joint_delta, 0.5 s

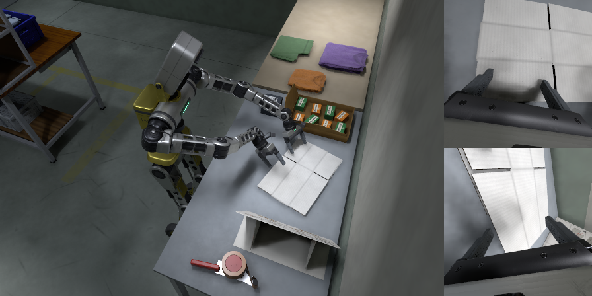R joints 73 -17 -116 51 39 -74 21, 559 67 67, 69 -26 -67, 63 -23 74, 110. L joints 55 31 -63 47 82 -40 -29, 653 249 32, 52 -33 -79, -51 -86 3, 100. Torso joints 472. Base. Camera 645 -933 1411, -23 59 -77, 95 32 -4

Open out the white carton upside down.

R472486493444489533487500 L491472513447517513451500 B500500500
